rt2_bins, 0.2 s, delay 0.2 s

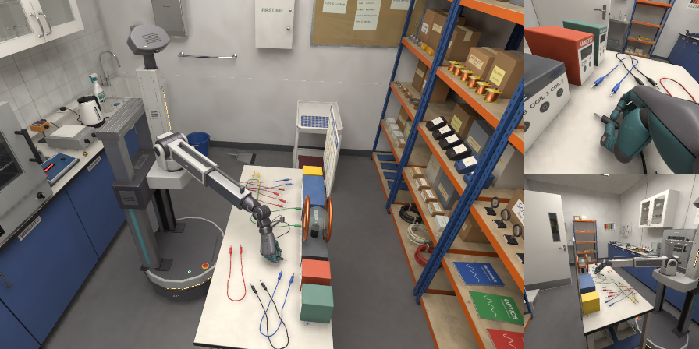R 681 -554 1, 47 -4 -88, -15 -99 -3, 0, tips 19 36 105, 20 57 104, 7 33 77, -8 30 70, -17 31 62. Base. Camera 644 -1469 1152, -4 81 -59, 100 6 1

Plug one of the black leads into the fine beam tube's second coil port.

0 128 128 128 128 128 128 239 128 125 128 128 132 129 128 129 131 128 129 131 127 128 130 128 128 128
